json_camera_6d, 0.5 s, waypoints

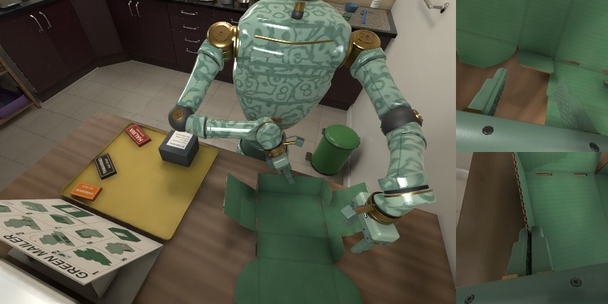R 225 100 766, 49 81 33, -6 41 -91, 3. L 329 221 567, -9 71 70, 7 -70 71, 60. Base. Camera 702, 2 -64 -77
{"right": {"position": [0.225, 0.100, 0.766], "rotation": [0.868, -0.428, -0.252, -0.063, 0.408, -0.911], "gripper": 0.003}, "left": {"position": [0.329, 0.221, 0.567], "rotation": [-0.993, -0.116, -0.012, 0.073, -0.696, 0.714], "gripper": 0.060}, "base": [0.000, 0.000, 0.000]}

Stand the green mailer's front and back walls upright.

{"right": {"position": [0.224, 0.112, 0.754], "rotation": [0.862, -0.327, -0.386, -0.066, 0.684, -0.727], "gripper": 0.000}, "left": {"position": [0.328, 0.263, 0.606], "rotation": [-0.993, -0.114, -0.012, 0.074, -0.721, 0.689], "gripper": 0.088}, "base": [0.000, 0.000, 0.000]}
